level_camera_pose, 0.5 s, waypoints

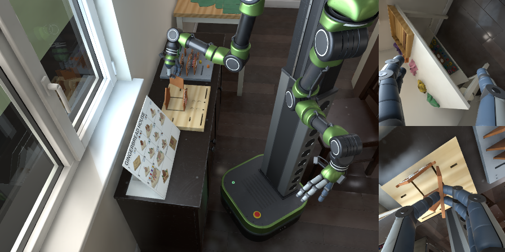R -141 1161 1367, 8 99 6, 55 -10 83, 2, tips 0 -10 144, 12 8 146, -12 8 147. L 388 1062 549, -55 73 -41, 69 67 28, 126, tips 0 75 145, 12 -74 147, -12 -74 147. Base. Camera 2161, -4 76 65, 100 5 0
R465790592508599506555490583002t500500500i500500500m500500500 L597766387445573459569567528126t500500500i500500500m500500500 B500500500

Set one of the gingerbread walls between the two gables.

R464805592508599507538490592000t500513494i500489495m500488495 L597765387445573459569567527126
